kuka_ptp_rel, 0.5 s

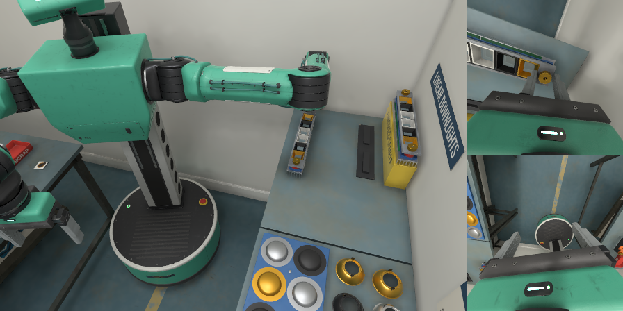R joints 109 11 -90 82 -72 96 -108, 577 39 1115, 0 0 -100, 0 -100 0, 110. L joints 108 62 92 104 -94 -71 93, -96 726 869, 0 0 -100, -98 21 0, 34. Torso joints 584. Base. Camera 880 430 1633, -69 -2 -72, 3 100 -6

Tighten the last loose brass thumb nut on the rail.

L: PTP_REL {A1 -0.39, A2 0.19, A3 0.13, A4 -0.18, A5 0.19, A6 -0.33, A7 17.66}
L: GRIP(22.1)
